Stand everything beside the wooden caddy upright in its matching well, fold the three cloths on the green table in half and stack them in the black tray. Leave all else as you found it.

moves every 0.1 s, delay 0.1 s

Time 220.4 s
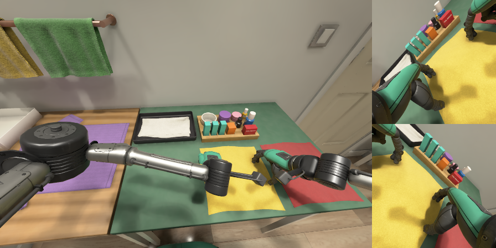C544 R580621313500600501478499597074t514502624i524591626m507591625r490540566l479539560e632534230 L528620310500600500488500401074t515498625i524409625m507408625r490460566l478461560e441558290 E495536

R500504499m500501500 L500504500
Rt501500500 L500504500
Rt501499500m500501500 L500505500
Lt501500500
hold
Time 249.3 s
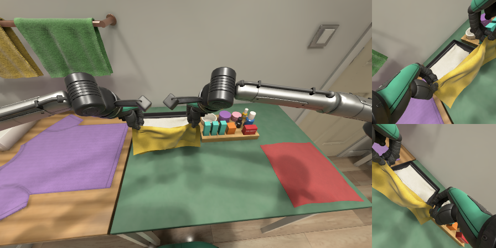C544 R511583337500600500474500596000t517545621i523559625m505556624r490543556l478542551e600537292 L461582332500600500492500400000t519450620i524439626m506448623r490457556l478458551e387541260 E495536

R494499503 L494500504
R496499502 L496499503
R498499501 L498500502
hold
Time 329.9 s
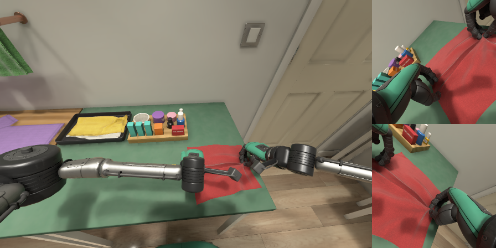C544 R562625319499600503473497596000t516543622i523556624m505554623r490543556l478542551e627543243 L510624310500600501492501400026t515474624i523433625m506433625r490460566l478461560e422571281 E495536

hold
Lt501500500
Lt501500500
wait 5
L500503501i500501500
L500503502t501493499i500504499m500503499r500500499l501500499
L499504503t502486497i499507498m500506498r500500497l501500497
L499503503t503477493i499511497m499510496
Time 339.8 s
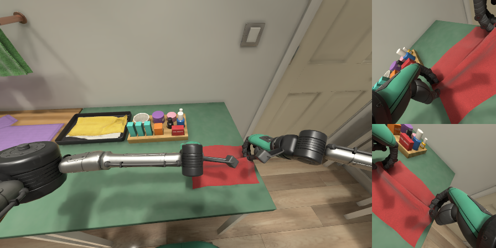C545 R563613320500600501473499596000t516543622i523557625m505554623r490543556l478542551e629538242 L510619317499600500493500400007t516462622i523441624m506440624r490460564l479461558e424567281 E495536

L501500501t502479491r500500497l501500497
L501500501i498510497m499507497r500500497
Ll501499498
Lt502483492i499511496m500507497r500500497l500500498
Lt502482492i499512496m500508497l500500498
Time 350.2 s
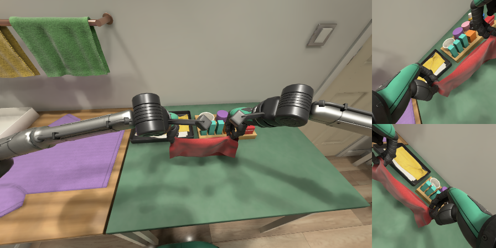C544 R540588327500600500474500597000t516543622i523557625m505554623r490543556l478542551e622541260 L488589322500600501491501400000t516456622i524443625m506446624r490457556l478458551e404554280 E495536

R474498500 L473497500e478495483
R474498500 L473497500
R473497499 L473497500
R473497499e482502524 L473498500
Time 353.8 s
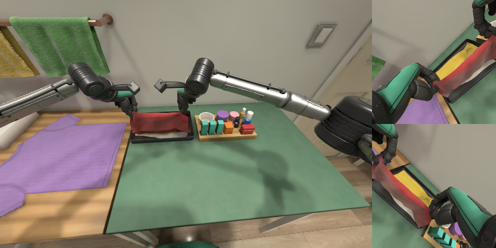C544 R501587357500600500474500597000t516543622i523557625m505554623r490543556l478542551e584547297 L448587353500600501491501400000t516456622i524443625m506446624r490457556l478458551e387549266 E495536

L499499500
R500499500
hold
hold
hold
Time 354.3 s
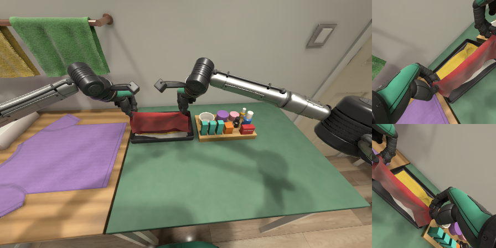C544 R501587358500600500474500597000t516543622i523557625m505554623r490543556l478542551e584547297 L447587353500600501491501400000t516456622i524443625m506446624r490457556l478458551e387549266 E495536

R500500501 L500500500
R500501501 L500501500499500500500
R500503502 L500503501
R500505503 L500505502
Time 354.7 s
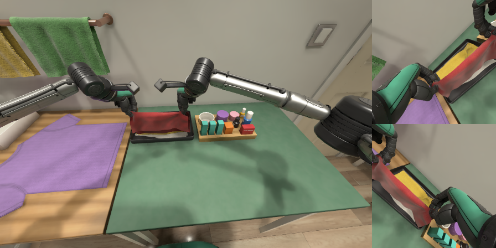C544 R501587358500600500474500597000t516543622i523557625m505554623r490543556l478542551e583547297 L447587353500600500491500400000t516456622i524443625m506446624r490457556l478458551e387549266 E495536

R500506504 L500507502
R499507505 L500509503
R499507506 L499510503
R499507506 L499510504500500501500
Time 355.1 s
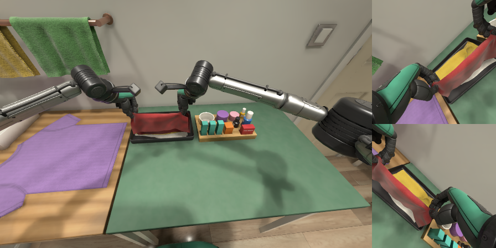C544 R501590359500600500474500597000t516543622i523557625m505554623r490543556l478542551e583548297 L447590354500600500491500400000t516456622i524443625m506446624r490457556l478458551e388550266 E495536

R499507506 L500509504
R499508506500500499500 L500509504
R500508506 L500509504
R500508506500500500500 L499509505
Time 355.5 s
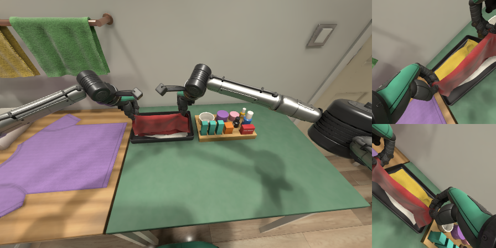C544 R500593362500600500474500597000t516543622i523557625m505554623r490543556l478542551e581550298 L447594356499600500491499400000t516456622i524443625m506446624r490457556l478458551e389551267 E495536

R500508505 L500509505
R499508505e497500501 L499509505
R499508505 L499508505
R499508505 L499508506
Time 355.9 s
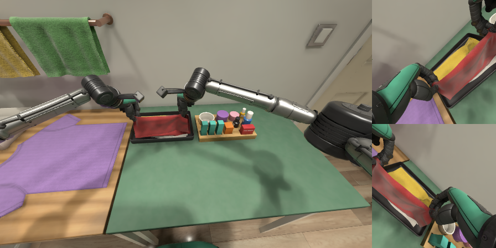C544 R500597365500600500474500597000t516543622i523557625m505554623r490543556l478542551e580550298 L447598358499600499491499400000t516456622i524443625m506446624r490457556l478458551e391553268 E495536

R500509505 L500508506
R500508506 L500508506
R500508506 L499507506
R499508506 L499507507
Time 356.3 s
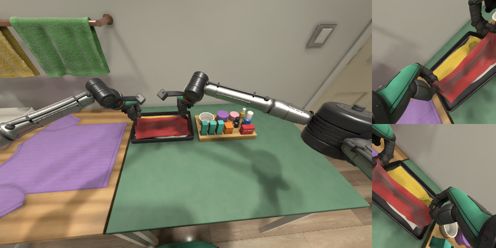C544 R500600367500600500474500597000t516543622i523557625m505554623r490543556l478542551e578552298 L447602361499600499491499400000t516456622i524443625m506446624r490457556l478458551e392554269 E495536

R499508506 L499507507
R499507506 L499508507
R500507506 L499508506
R500507506 L500507506
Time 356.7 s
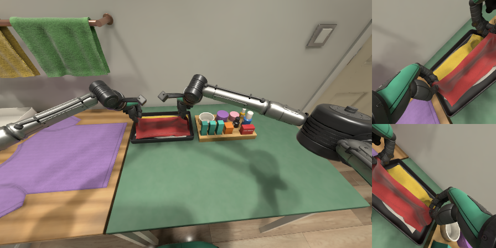C544 R500603369500600500474500597000t516543622i523557625m505554623r490543556l478542551e577553299 L446604363500600499491499400000t516456622i524443625m506446624r490457556l478458551e393555270 E495536

R499508506 L500507507
R499508506 L499507507e504499505
R499507507 L499507507
R500507507 L499506507
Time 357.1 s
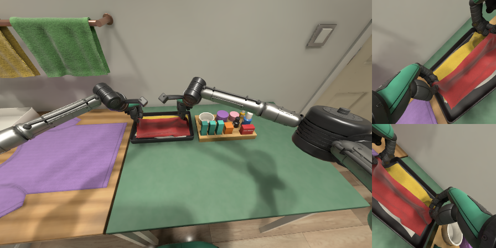C544 R499607372500600500474500597000t516543622i523557625m505554623r490543556l478542551e575554299 L446607366499600499491499400000t516456622i524443625m506446624r490457556l478458551e395556272 E495536

R499506507 L500507507
R499507506 L499507507
R499507507 L499507508
R500507507 L499507508
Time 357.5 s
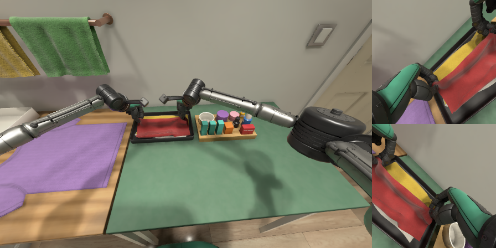C544 R499610375500600500474500597000t516543622i523557625m505554623r490543556l478542551e572556299 L446610369500600500491499400000t516456622i524443625m506446624r490457556l478458551e398557274 E495536

R500507507 L500506507
R499506506 L499506506
R499505505 L500505506
R500504505 L499504505
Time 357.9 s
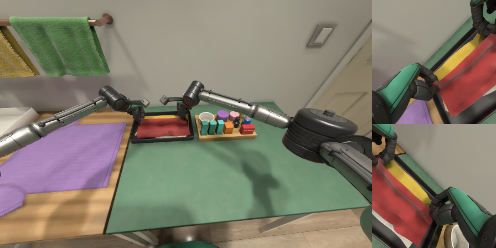C544 R499613378500600500474500597000t516543622i523557625m505554623r490543556l478542551e570557299 L446613372500600499491499400000t516456622i524443625m506446624r490457556l478458551e400558275 E495536

R500503503 L500502504
R500502502 L500501502
hold
hold
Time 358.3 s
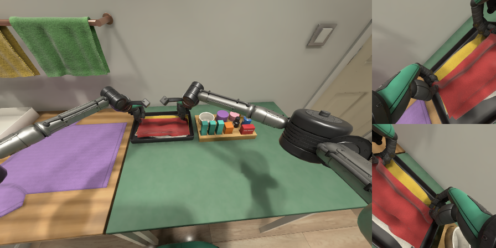C544 R499614379500600500474500597000t516543622i523557625m505554623r490543556l478542551e569557299 L446614374500600500491500400000t516456622i524443625m506446624r490457556l478458551e401558276 E495536

L500500500
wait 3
R500499500
R500498500 L500497500
R500496499 L500495500
R499494499 L500493500
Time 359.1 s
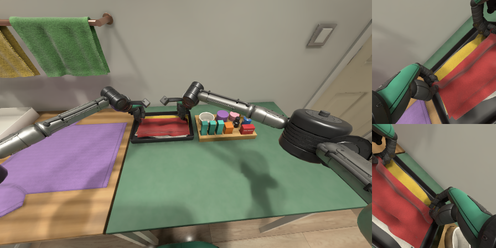C544 R499614379500600500474500597000t516543622i523557625m505554623r490543556l478542551e569557300 L446614374500600500491500400000t516456622i524443625m506446624r490457556l478458551e401558276 E495536

R500492499 L500492500
R500491499 L500490500
R500491499e502493502 L500489500
R500491499 L500489500
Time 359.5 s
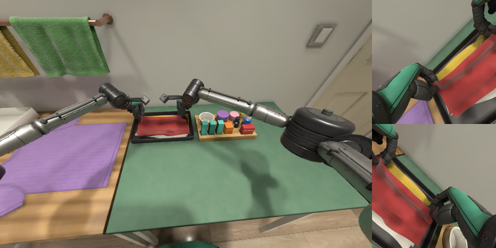C544 R499611379500600500474500597000t516543622i523557625m505554623r490543556l478542551e569556300 L445610374500600500491500400000t516456622i524443625m506446624r490457556l478458551e401557276 E495536

R500491498 L500489500
R500490498 L500488500
R500490497 L500488499
R501490497 L500489499
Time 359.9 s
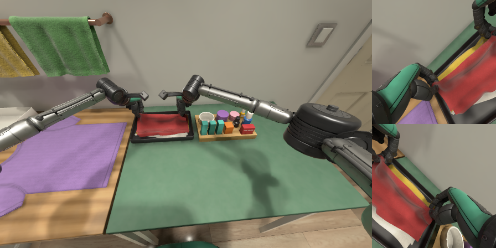C544 R499606378500600500474500597000t516543622i523557625m505554623r490543556l478542551e570553300 L446605374500600500491500400000t516456622i524443625m506446624r490457556l478458551e400555276 E495536

R501491496 L500490497
R500491496 L501489496
R500492495 L501489495
R500491494 L501490495
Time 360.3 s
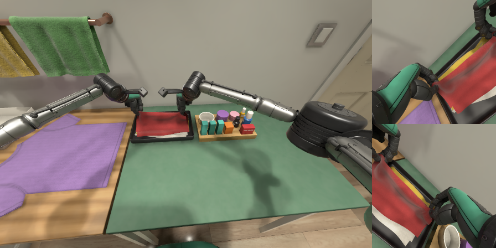C544 R499603376500600500474500597000t516543622i523557625m505554623r490543556l478542551e572552300 L446602373500600500491500400000t516456622i524443625m506446624r490457556l478458551e399554276 E495536

R501492494 L501491494
R501492493 L501491494
R501493494 L500491493
R501493494 L500492493e495494497
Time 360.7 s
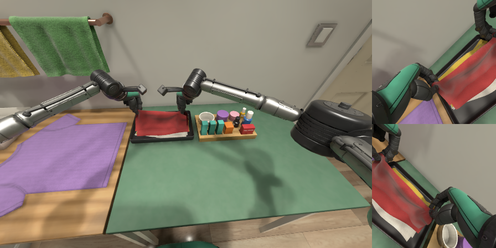C544 R499600374500600500474500597000t516543622i523557625m505554623r490543556l478542551e574551300 L446598370499600500491500400000t516456622i524443625m506446624r490457556l478458551e397553275 E495536

R501494495 L501493494
R500495495 L501495495
R500497497499500500500 L500497496
R500498498 L500497498
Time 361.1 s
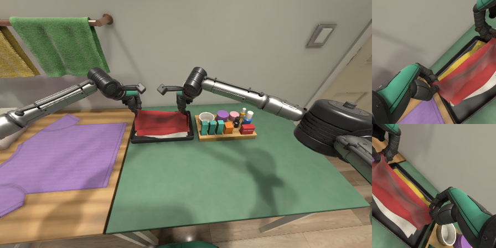C544 R499599372500600500474500597000t516543622i523557625m505554623r490543556l478542551e575551300 L446596368499600500491500400000t516456622i524443625m506446624r490457556l478458551e396552274 E495536

L500498499
R500499499
hold
hold
hold
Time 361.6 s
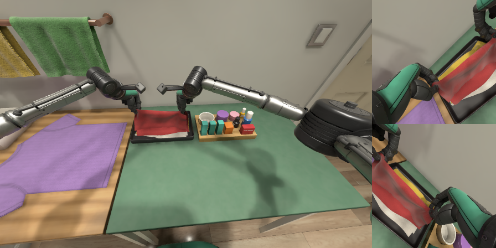C544 R499598372500600499474501597000t516543622i523557625m505554623r490543556l478542551e575551300 L446596368499600500491500400000t516456622i524443625m506446624r490457556l478458551e395552274 E495536

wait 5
R500500499 L500500499
R500500498 L500500498
R500500497 L500500496
R500499495 L501499494
R501499493 L501499492500500499500
R501499492 L500499491
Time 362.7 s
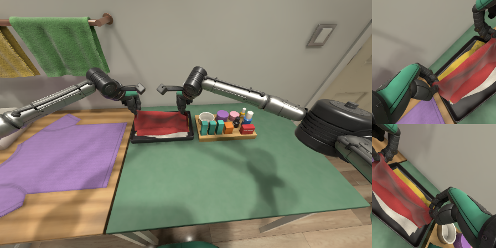C544 R499598371500600499474501597000t516543622i523557625m505554623r490543556l478542551e576551299 L446596367499600500491500400000t516456622i524443625m506446624r490457556l478458551e395552273 E495536

R501499492 L500499491
R501499493 L501499491
R502499493 L502499490
R501499492 L501499490
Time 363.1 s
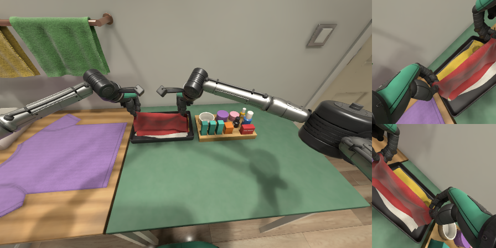C544 R499598367500600500474500597000t516543622i523557625m505554623r490543556l478542551e578551299 L447596363500600500491500400000t516456622i524443625m506446624r490457556l478458551e392552270 E495536

R501498491 L501499490
R501499492501500500500 L501499490
R501499492 L501499491
R501500492 L501499491
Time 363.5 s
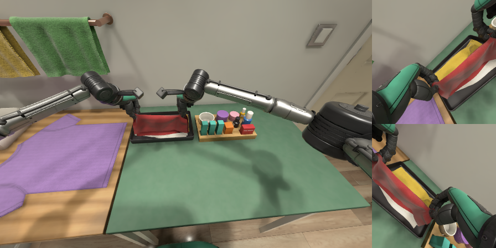C544 R500598365500600500474500597000t516543622i523557625m505554623r490543556l478542551e580551298 L447596359500600500491500400000t516456622i524443625m506446624r490457556l478458551e391552268 E495536

R500501495 L501500491
R500504498e501498500 L501500491
R500505501 L500503494
R500505503 L500505498
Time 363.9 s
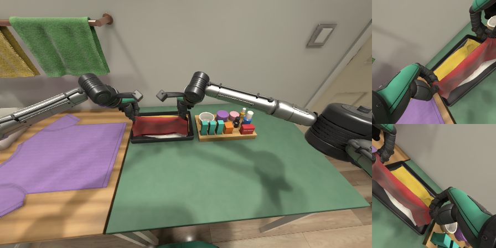C544 R500598362500600500474500597000t516543622i523557625m505554623r490543556l478542551e581551297 L447595356500600500491500400000t516456622i524443625m506446624r490457556l478458551e389552267 E495536

R500506504 L500508502
R499507505 L500508504
R499506505 L500508505
R499506504 L500507505
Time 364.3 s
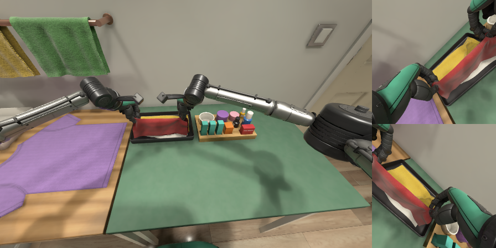C544 R500601364500600500474500597000t516543622i523557625m505554623r490543556l478542551e579552298 L447599356500600499491500400000t516456622i524443625m506446624r490457556l478458551e390553267 E495536

R500505505 L499506506
R500506505 L499507506
R500505505 L500507506
R500506505 L500507506
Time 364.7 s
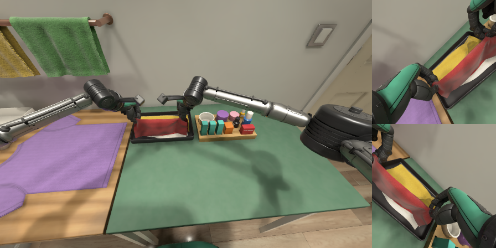C544 R500603366500600500474500597000t516543622i523557625m505554623r490543556l478542551e579553298 L447601358500600500491500400000t516456622i524443625m506446624r490457556l478458551e391554268 E495536

R499505505 L500506506501499500500
R499505505 L499507506
R499505505 L499507506
R500505505 L499507506e503499504
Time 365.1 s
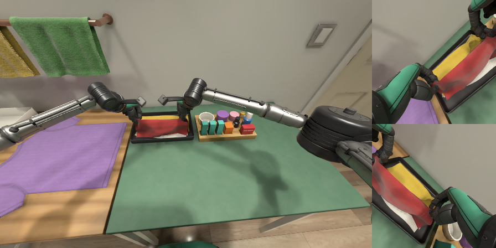C544 R499606368500600500474500597000t516543622i523557625m505554623r490543556l478542551e577554298 L447604361500600500492500400000t516456622i524443625m506446624r490457556l478458551e392555269 E495536

R500505505 L500506506
R499505505 L500506506
R499505505 L499506506
R499505505 L499506506
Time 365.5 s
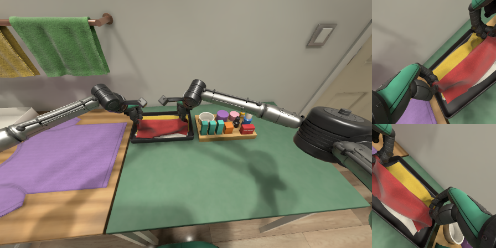C544 R499608370500600500474500597000t516543622i523557625m505554623r490543556l478542551e576555298 L447607363500600500492500400000t516456622i524443625m506446624r490457556l478458551e393555270 E495536

R500505506 L499506507
R500505506 L500507507
R499504505 L499506507
R499504505 L500506507
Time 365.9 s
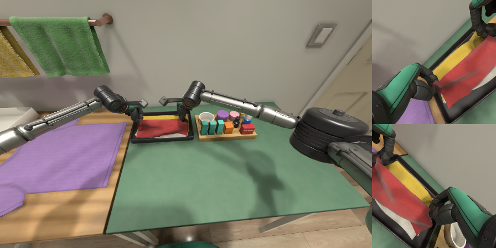C544 R499610373500600500474500597000t516543622i523557625m505554623r490543556l478542551e573556299 L446610367500600500492500400000t516456622i524443625m506446624r490457556l478458551e396557272 E495536

R499504506 L499505507
R500505506 L499505507
R499505506 L499505507
R500504505 L500505507
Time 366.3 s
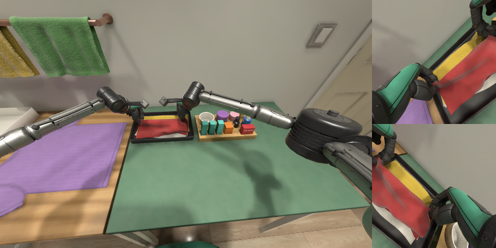C544 R499612375500600500474500597000t516543622i523557625m505554623r490543556l478542551e572556299 L446612369500600500492500400000t516456622i524443625m506446624r490457556l478458551e397557273 E495536

R499503505 L500504506
R500503504 L500503505
R499502503 L500502504
L499502502
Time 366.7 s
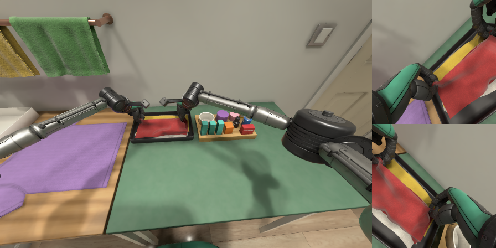C544 R499614377500600500474500597000t516543622i523557625m505554623r490543556l478542551e570557299 L446614372501600500492500400000t516456622i524443625m506446624r490457556l478458551e399558275 E495536

R500500500
hold
L500499500
hold
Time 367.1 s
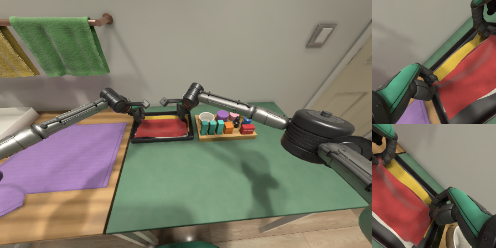C544 R499614377500600500474500597000t516543622i523557625m505554623r490543556l478542551e570557299 L446614372501600500492500400000t516456622i524443625m506446624r490457556l478458551e400558275 E495536

hold
R500500501
L500500501500501500500
R500499503
R500499504 L500500502
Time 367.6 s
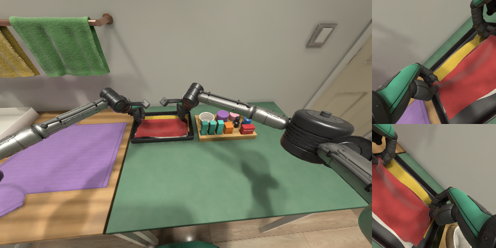C544 R499614378500600500474500597000t516543622i523557625m505554623r490543556l478542551e569557299 L446614373500600500491500400000t516456622i524443625m506446624r490457556l478458551e400558275 E495536

R500499505 L500500503
R500499505 L500500503
R500498506 L501499503
R500499506 L501499503
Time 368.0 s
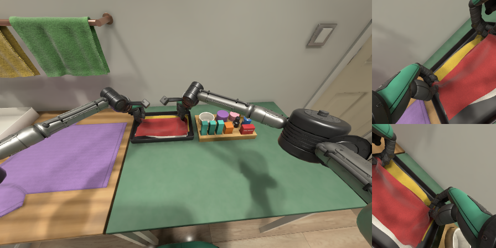C544 R499614380500600500474500597000t516543622i523557625m505554623r490543556l478542551e568557300 L446614374500600500491500400000t516456622i524443625m506446624r490457556l478458551e401558276 E495536

R500499506 L500500503
R500499505 L499500503
R500499505 L500500503
R500499505 L500500503
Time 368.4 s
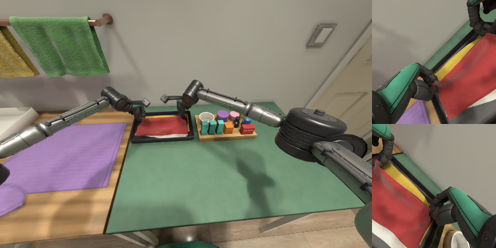C544 R499614382500600500474500597000t516543622i523557625m505554623r490543556l478542551e566556300 L446614375501600500491500400000t516456622i524443625m506446624r490457556l478458551e402559277 E495536

R500499506 L500500503
R500499505 L500500502
R500500503
R500500502 L500500501500501501500
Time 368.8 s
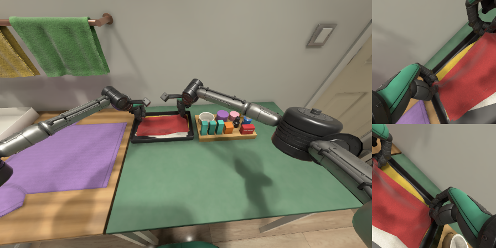C544 R499614384500600500474500597000t516543622i523557625m505554623r490543556l478542551e564556300 L446614376501600500491500400000t516456622i524443625m506446624r490457556l478458551e403559277 E495536

hold
R500499500
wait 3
Rt502520491i499488496r500499501 Lt502482491i497513495m500509495r500500501
Rt501509497i500494498m501498499r500499502l501498502 Lt501493497i498507498m500503498r500500503l501502502
Rt499496501i501500500m501503501r500499505l500499504 Lt500505502i499500500m500497501r500502508l501502506
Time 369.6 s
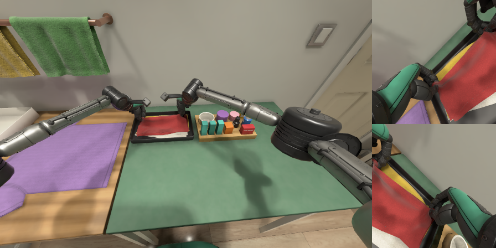C544 R499614385500600500474500597000t516543622i523556625m505554623r490543556l478542551e564556301 L446615377500600500490500400000t516456622i525444625m506446624r490457556l478458551e403558278 E495536

Rt499491502i500503500m501505502r500498506l500498505 Lt499510503i499497501m500494502r500501506l500501505
Rt498490502m501505502r500499504 Lt499511503i499497500m500494502l500501503
Rl500500502 Lr500500502l500500502
Rt500498500r500500502l501500502 Lt500502500m500499500r500500502
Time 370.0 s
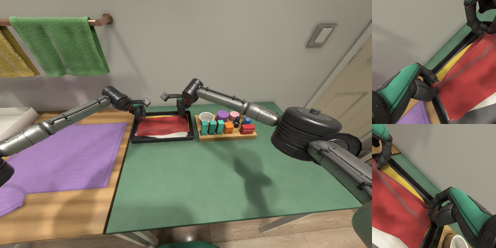C544 R499614385500600500474500597007t515536624i524559625m506559625r490541562l478539556e564556300 L446615377500600500490500400008t515464624i524441626m506441625r490459563l478460556e403559277 E495536

Ll500500502
Rt500495500i500505500m500505500r500500502 Lt500504500i500495500m500496500r500500502l500500502
Rr500500502l500500502 Lt500505500m500495500r500501501
Lr500501501
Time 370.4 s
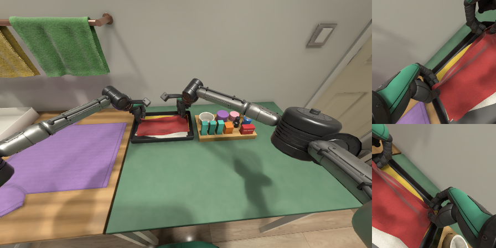C544 R499614385500600500474500597018t515530624i524563625m507564625r490541565l479539558e564556300 L446615377500600500490500400018t515469625i523437625m506437626r490459566l478461559e403559277 E495536

hold
Rr500499501
hold
Rt500495500i500506500m500505500 Lt500505500i500495500m500495500
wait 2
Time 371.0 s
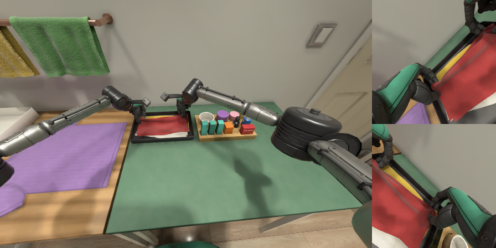C544 R499614385500600500474500597026t514526624i524567625m507567625r490540566l478539560e564556300 L446615377500600500490500400026t515473625i523433625m506433625r490460566l478461559e403559277 E495536

hold
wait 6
R500498500 L500498500
R500497500m500501500 L500497500t500501500i500499500
R500493500e501494502 L500493500
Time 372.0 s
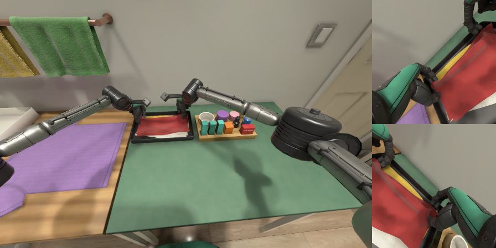C544 R499613385500600500474500597031t514524624i524570625m507570625r490540566l478539560e564556301 L446614377500600500490500400031t515476624i523431625m506430626r490460566l478461559e403558278 E495536

R500490500t501499500i500501500 L500491499m500499500
R500486500 L500487500
R500484499t500498500m500501500 L501485500t500501500i500499500m500499500
R500482498t500499500 L500482500
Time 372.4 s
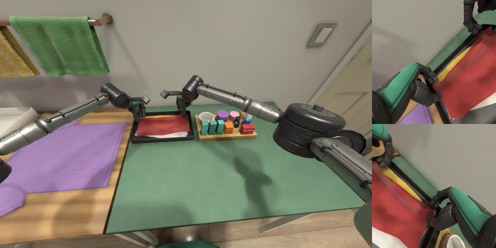C544 R499610385500600500474500597032t515523624i524571625m507571625r490540566l478539560e565554301 L446611376500600500490500400032t515477624i523430625m506429626r490460566l478461559e402557277 E495536

R501482497499500500500t500498500i500502500m500502500 L500482499t500502500i500498500m500498500
R501483494t500498500 L500482497
R501484491t500497500i500503500m500503500 L501484495499499499500t500502500i500498500m500498500e495491499
R501486488t500497500 L501484493t500503500i500498500m500498500
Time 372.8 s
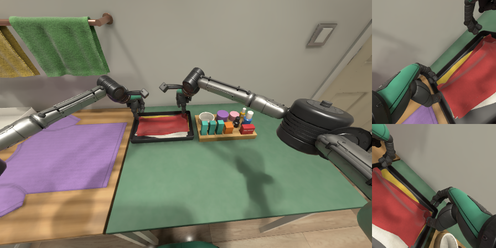C544 R499603384500600500474500597036t515521624i524572625m507572626r490540566l478539560e566552301 L446604376500600500490500400035t515478624i523428625m506428626r490460566l478461559e401555277 E495536

R502488486i500502500m500502500 L501485491i500498500
R502490485t500497500i500503500m500503500 L501487488t500504500i500497500m500497500
R502490485 L501488487t500502500
R502490485t500496500i500503500m500504500 L502489487t501504500i500496500m500496500
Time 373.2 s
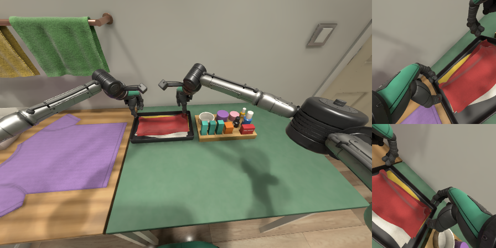C544 R499598378500600500474500597043t515518624i524576625m507576626r490540566l478539560e572550300 L446598372500600500491500400042t514482624i523425625m506425626r490460566l478461559e397552275 E495536

R502491486t500498500m500502500 L501489488t501502500i500498500m500498500
R501492487t500497500i500503500m500503500e508494499 L501491489t500504500i500497500m500497500
R501493490 L501492491t500502500
R501495493 L501495494t500502500i500498500m500498500
